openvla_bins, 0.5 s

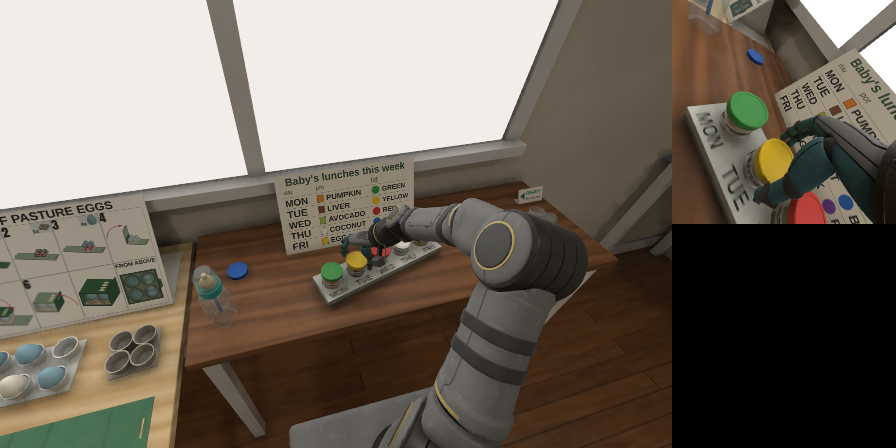R 58 95 810, 0 72 69, -77 -44 46, 68, tips 13 -1 104, 20 80 105, 5 81 105. Base. Camera 698, 0 -73 -69

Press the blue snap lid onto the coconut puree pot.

89 107 113 128 115 115 220 128 126 128 128 130 128 128 128 128 128 128 128
